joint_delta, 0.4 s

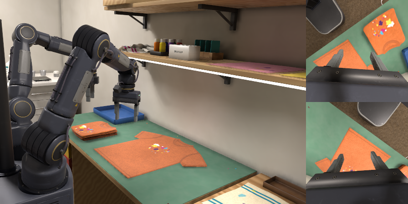R joints -28 29 1 91 -19 71 -1, 442 -52 251, 0 0 -100, -61 79 0, 75. L joints 6 12 4 94 -22 74 -34, 432 304 269, 0 0 -100, 61 79 0, 75. Torso joints 522. Base. Camera -155 -1041 615, 58 78 -24, 81 -59 4

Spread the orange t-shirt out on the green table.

R542496529529480476334488 L499518524531488462377488 B500500500
